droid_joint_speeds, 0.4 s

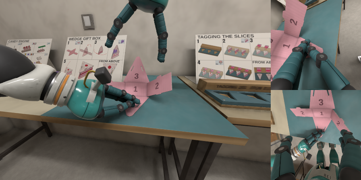R joints 125 67 -84 117 -76 71 1, 457 -78 171, 14 22 -97, -22 -94 -24, 126, tips 0 -75 145, 12 74 147, -12 74 147. L joints 68 55 -65 127 -134 32 -108, 405 -52 13, 23 -82 -53, -86 9 -50, 0, tips 0 -25 140, 12 -24 157, -12 -24 157. Torso joints 412. Base. Head -12 22. Camera 190 -19 159, 91 -19 -37, -21 -98 0

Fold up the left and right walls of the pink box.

[0.10, -0.45, -0.20, -0.48, 0.02, 0.23, 0.35, 0.00, 0.000, 0.000, 0.000, 0.000, 0.000, 0.000, 0.000, 0.000, 0.000, 0.00, 0.00, 0.00, 0.00, 0.00, 0.00, 0.00, 1.00, 0.000, -0.012, -0.011, 0.000, -0.001, -0.002, 0.000, 0.000, 0.004, 0.000, 0.000, 0.000, 0.000, 0.00, 0.00]
